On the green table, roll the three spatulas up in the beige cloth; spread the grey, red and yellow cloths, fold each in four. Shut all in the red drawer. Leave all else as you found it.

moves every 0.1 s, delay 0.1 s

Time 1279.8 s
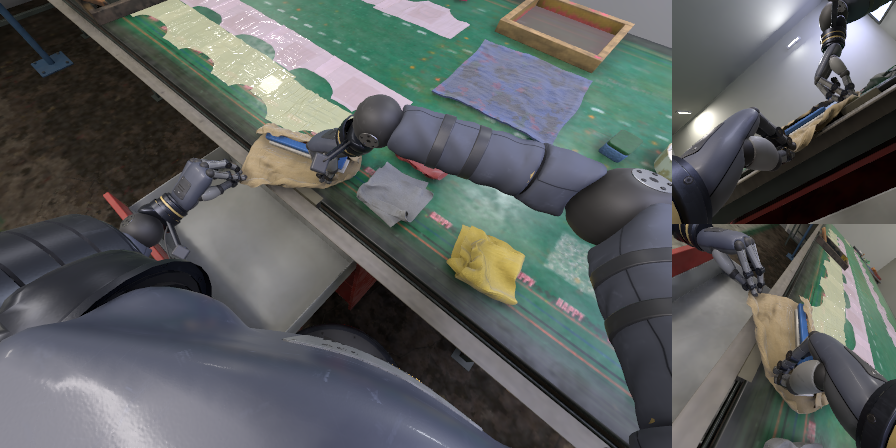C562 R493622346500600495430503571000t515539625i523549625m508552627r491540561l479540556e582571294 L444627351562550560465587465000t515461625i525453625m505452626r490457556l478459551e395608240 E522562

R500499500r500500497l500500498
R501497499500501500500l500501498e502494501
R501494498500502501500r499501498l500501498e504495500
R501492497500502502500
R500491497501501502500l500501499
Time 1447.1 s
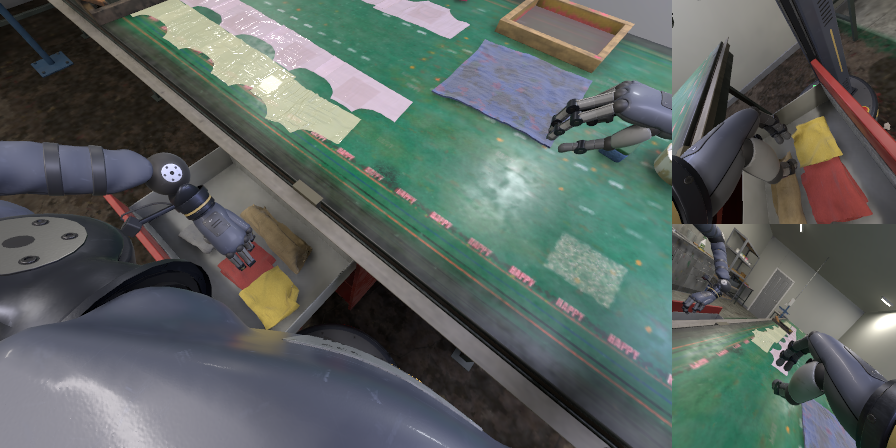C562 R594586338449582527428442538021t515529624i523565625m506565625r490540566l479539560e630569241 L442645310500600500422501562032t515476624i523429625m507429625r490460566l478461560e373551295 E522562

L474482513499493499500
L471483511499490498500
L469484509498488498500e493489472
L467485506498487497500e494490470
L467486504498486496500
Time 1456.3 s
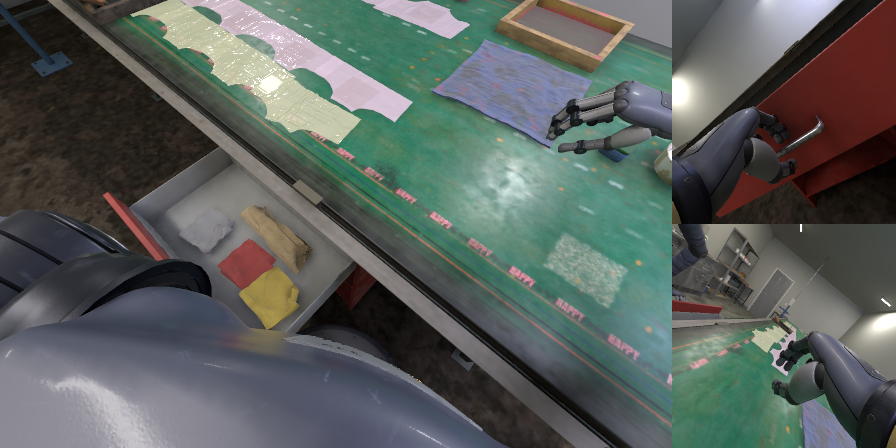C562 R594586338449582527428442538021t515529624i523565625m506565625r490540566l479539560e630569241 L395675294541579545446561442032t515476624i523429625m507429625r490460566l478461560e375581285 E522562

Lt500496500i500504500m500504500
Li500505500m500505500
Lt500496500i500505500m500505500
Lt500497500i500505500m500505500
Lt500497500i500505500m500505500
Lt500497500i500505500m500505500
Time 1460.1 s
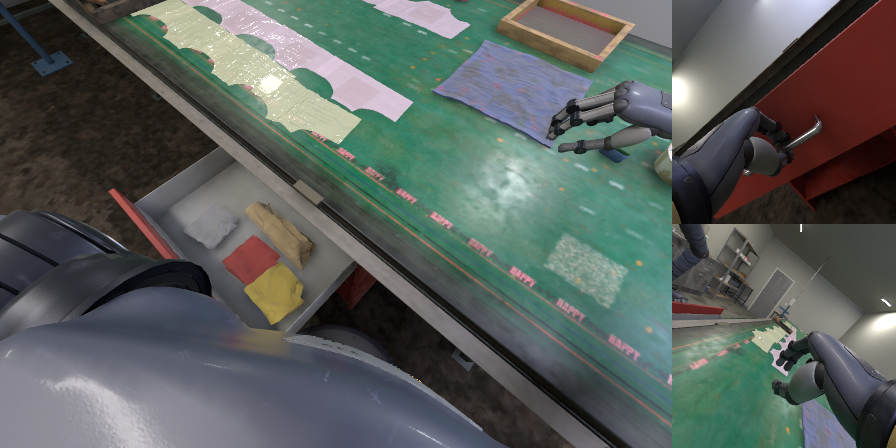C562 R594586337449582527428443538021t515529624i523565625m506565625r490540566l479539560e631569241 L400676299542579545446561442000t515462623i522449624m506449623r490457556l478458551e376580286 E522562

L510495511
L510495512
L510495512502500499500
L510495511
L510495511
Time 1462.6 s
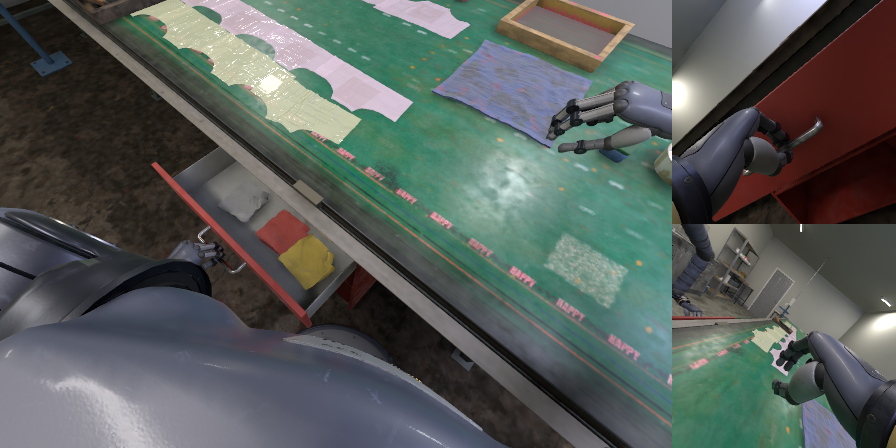C562 R594586337449582527428443538021t515529624i523565625m506565625r490540566l479539560e631569240 L421676321544576547448565444000t515462623i522449624m507449623r490457556l478458551e378578293 E522562

L505494507t504470484i499510496m499506497
L508494509501499499500
L509494511
L510494512502500499500
L510494512
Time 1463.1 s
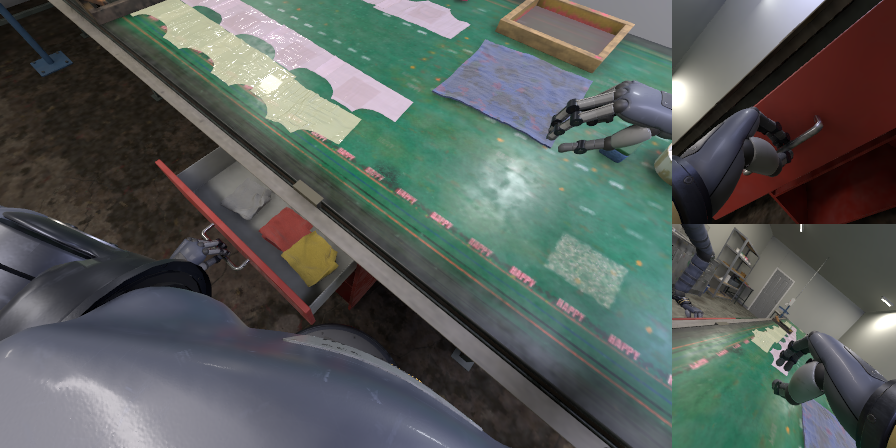C562 R594586337449582527428443538021t515529624i523565625m506565625r490540566l479539560e631569240 L423676324544576547449565444000t515461623i522448624m506449623r490457556l478458551e378578294 E522562

L510494512
L510494512
L510494513501500499500
L510494513
L511493513502500499500
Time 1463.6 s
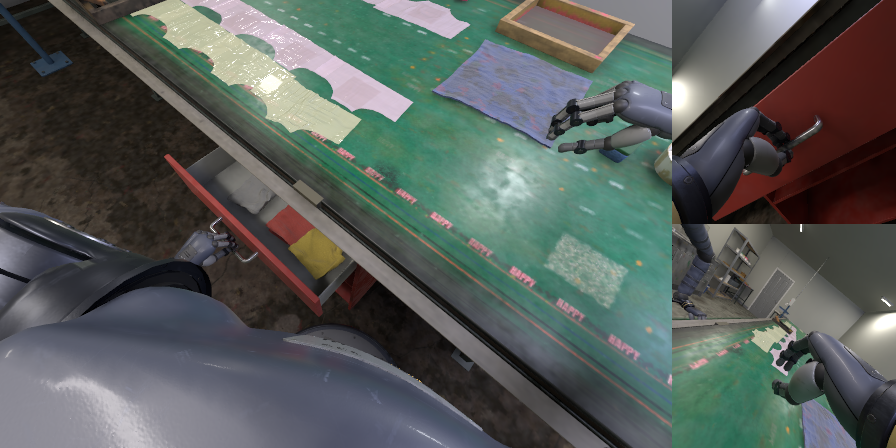C562 R594586337449582527428443538021t515529624i523565625m506565625r490540566l479539560e631569240 L429676330545575548449566444000t515461622i522448624m506449623r490457556l478458551e379580295 E522562

L510493512
L510494512
L510494513502499499500
L510493513
L510493513
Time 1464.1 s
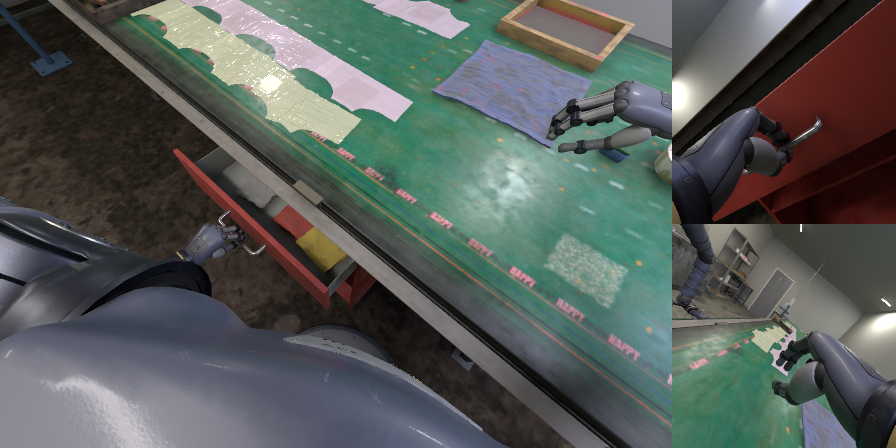C562 R594586337449582527428443538021t515529624i523565625m506565625r490540566l479539560e631569240 L433676334545575549449567445000t515461622i522448624m506449623r490457556l478458551e380581296 E522562

L510493513
L510493513
L510493513502500499500
L510493513
L510493513
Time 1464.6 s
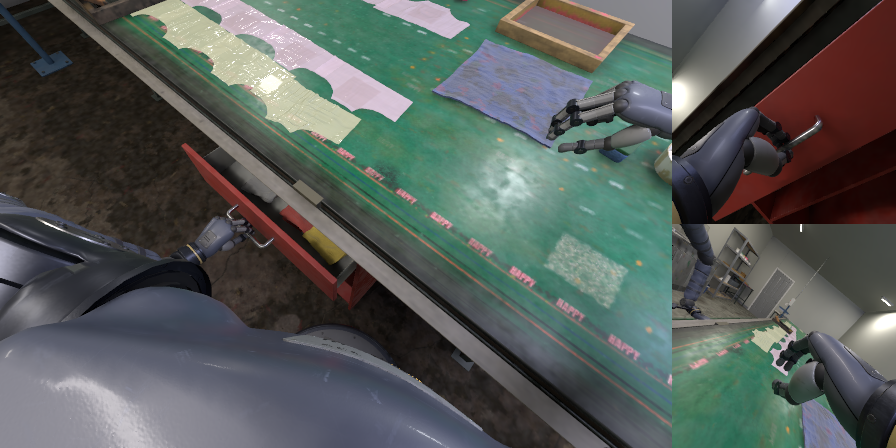C562 R594586337449582527428443538021t515529624i523565625m506565625r490540566l479539560e631569240 L438676340546574549450567445000t515461622i522448624m506449623r490457556l478458551e381582297 E522562

L510493513
L510493513
L510494513502499499500
L510494513
L510493513
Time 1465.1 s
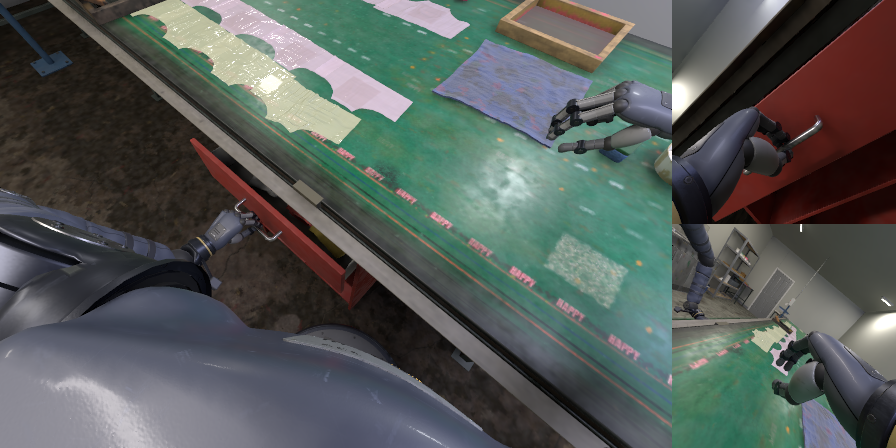C562 R594586337449582527428443538021t515529624i523565625m506565625r490540566l479539560e631569240 L443676345546574550450568446000t515460622i522448624m506449623r490457556l478458551e383584298 E522562

L508493511
L506493509502500499500
L504493506
hold
hold
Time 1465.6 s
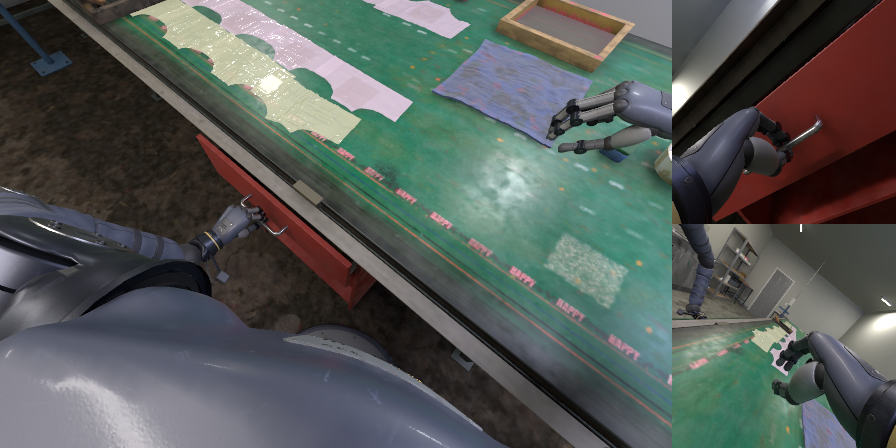C562 R594586337449582527428443538021t515529624i523565625m506565625r490540566l479539560e631569240 L446676348546573550451568446000t515460622i522448624m506449623r490457556l478458551e384586299 E522562

hold
L501493504
L502493505
L504493506
L504493507
L504493507
L504493506
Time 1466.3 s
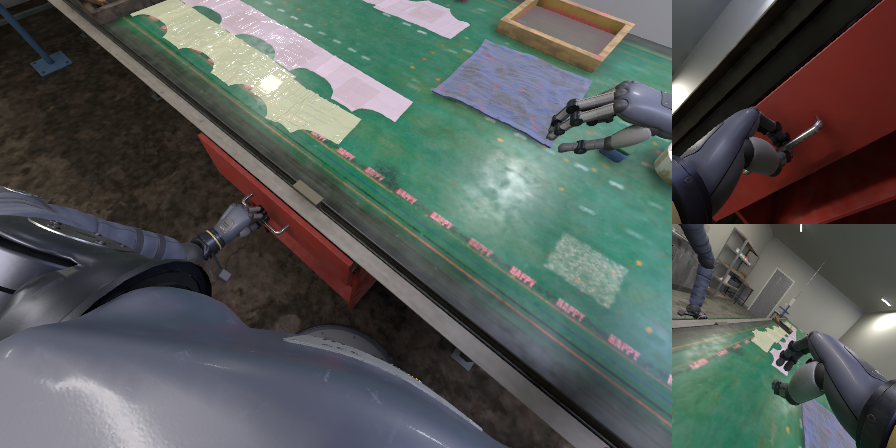C562 R594586337449582527428443538021t515529624i523565625m506565625r490540566l479539560e631569240 L447676350546573550451568446000t515460622i522448624m506449623r490457556l478458551e384586299 E522562

L503493506
L504493507e501497505
L504493507t503472485
L504493507
L503493506
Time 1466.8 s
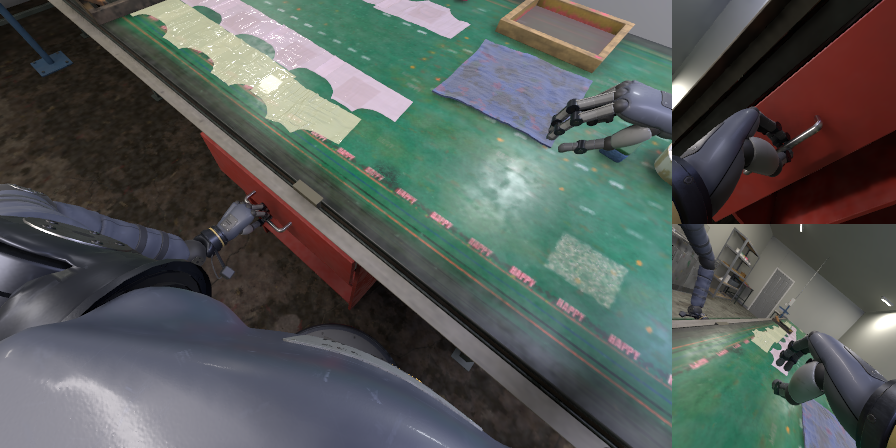C562 R594586337449582527428443538021t515529624i523565625m506565625r490540566l479539560e631569240 L449676351546573550451568446000t515460622i522448624m506449623r490457556l478458551e385586301 E522562

L503493507
L503493507
L503493507
L502493505
L498499497500500500500t504474487i497514493m499510493
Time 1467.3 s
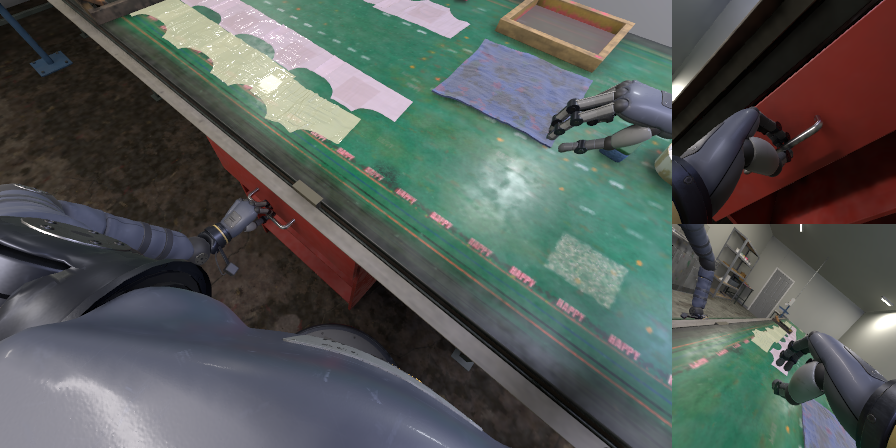C562 R594586337449582527428443538021t515529624i523565625m506565625r490540566l479539560e630569240 L451676354547573550451569446000t515460622i523447625m507448624r490457556l478458551e386587301 E522562

hold
Lt504474488i497518492m498513493
hold
hold
hold
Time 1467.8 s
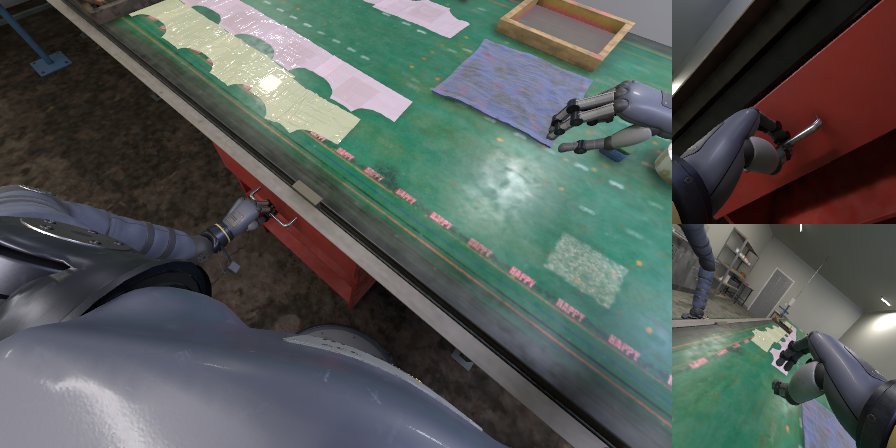C562 R594586337449582527428443538021t515529624i523565625m506565625r490540566l479539560e630569240 L451676354547573551451569446000t517457622i525445625m509447624r490457556l478458551e386588301 E522562

L500499498
hold
L498498497
L498498497t503474486m497511493
L500499499500500500500
R500499498
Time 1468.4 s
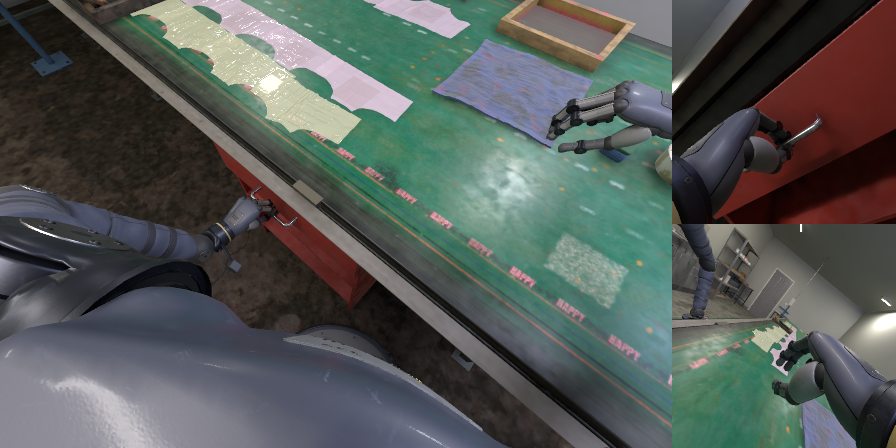C562 R594586337449582527428443538021t515529624i523565625m506565625r490540566l479539560e630569240 L452677355547573550451569446000t517457622i525446625m509449624r490457556l478458551e387588302 E522562

Lt503473486i494518492m497511494
hold
L500500500500500500500
Lt504474486
Lt504476486m496509495
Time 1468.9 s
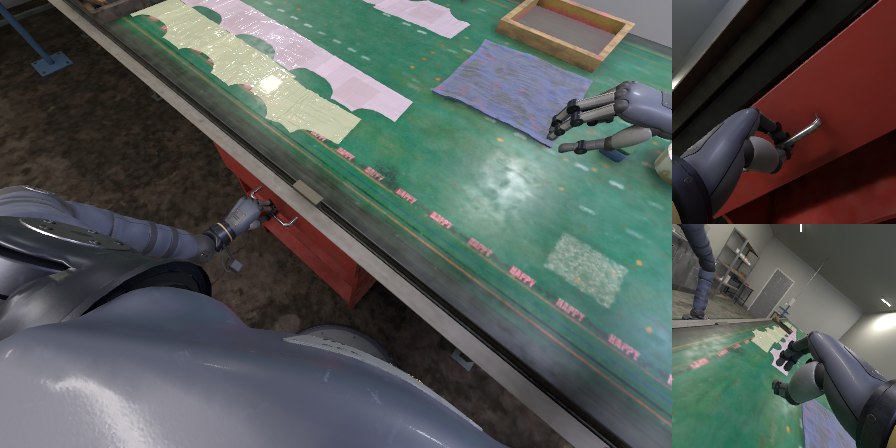C562 R594586337449582527428442538021t515529624i523565625m506565625r490540566l479539560e630569240 L452677356546573550452568445000t516456622i523448625m508450623r490457556l478458551e387589302 E522562

Lt504475485m496510494
Lt504475486
Lt502489494i499509497m503503498
Lt501503500i500499500m502498501
Lt501504500i500498500m502496501
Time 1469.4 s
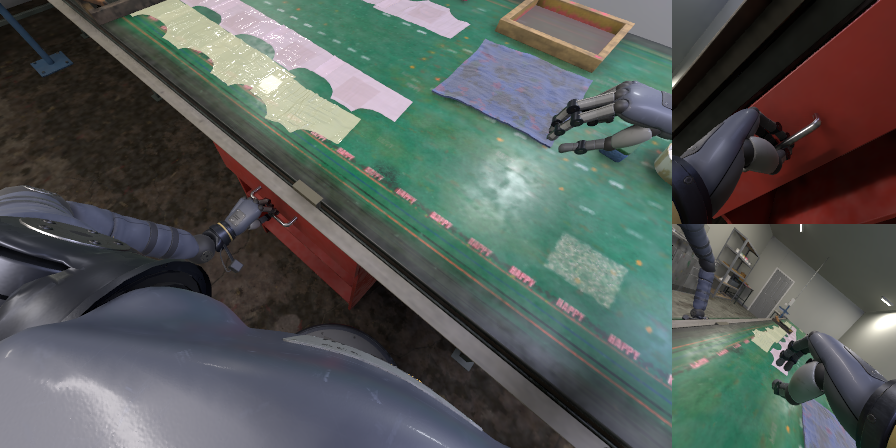C562 R594586337449582527428443538021t515529624i523565625m506565625r490540566l479539560e630569240 L452677356547573550452568445000t517457621i524447625m504452623r490457556l478458551e387589302 E522562

Lt500504500i499497500m501495501
Lt500504500i500496500m500495500
L500499499t499509501i500491500m501490501r500501502l500501501
Lt499514502i500487500m501485501r500500504l501503503
Lt499512502i500489500m501487501r500501503l501502505
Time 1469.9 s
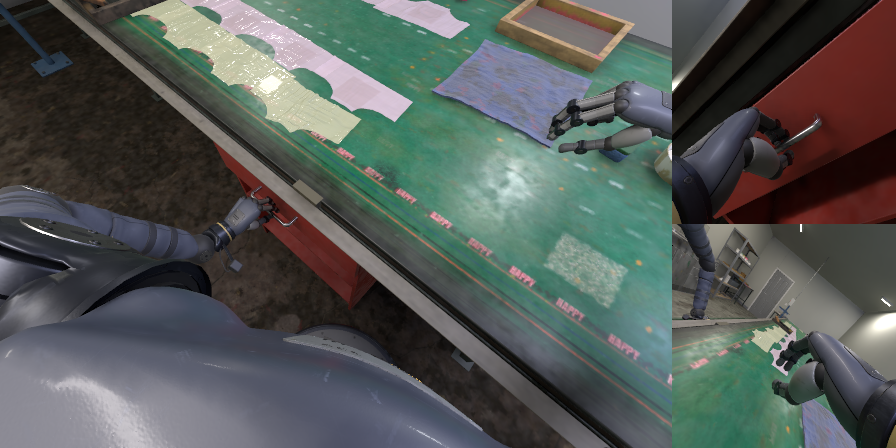C562 R594586337449582527428442538021t515529624i523565625m506565625r490540566l479539560e630569241 L452677356546573550452568446010t516465622i523439625m505442624r490458557l478459551e387589302 E522562

Lt499508502m501492501r500502506
Lr500502505
Lr500501505l500500502
Lr500500502
Lr500500502l500500502
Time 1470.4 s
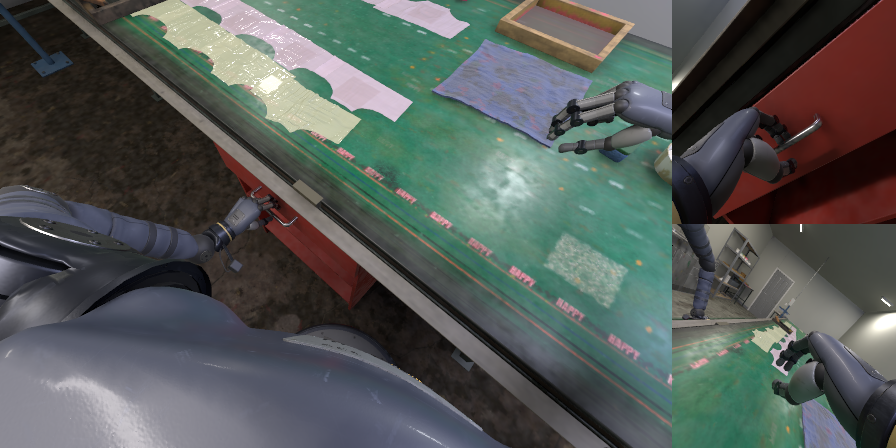C562 R594586337449582527428442538021t515529624i523565625m506565625r490540566l479539560e630569240 L452677356546573550452568446030t515476624i523431625m506431625r490460565l478461557e387589302 E522562

hold
Ll501500502
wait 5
L495495494
L491490489501501501500i501500500
L490489489
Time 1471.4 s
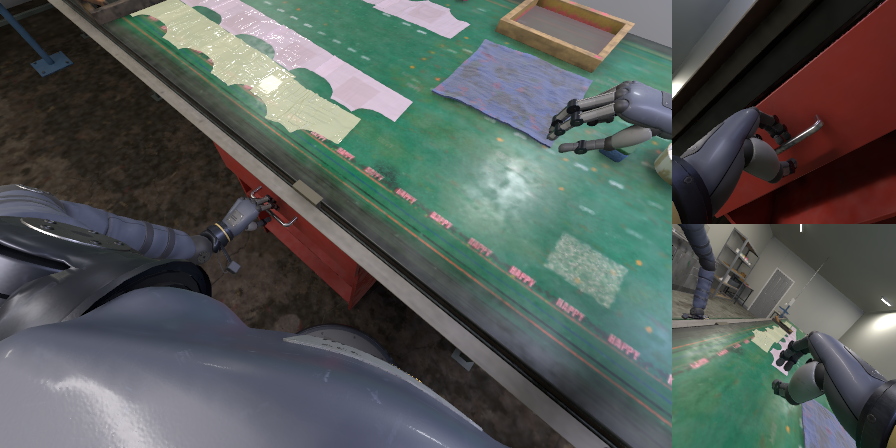C562 R594586337449582527428442538021t515529624i523565625m506565625r490540566l479539560e630569240 L450675353546573551451569446030t515476624i523431625m506431625r490460566l479461559e385586301 E522562

L492490491
L493489492
L493489492500501500500
L492489492
L493490492
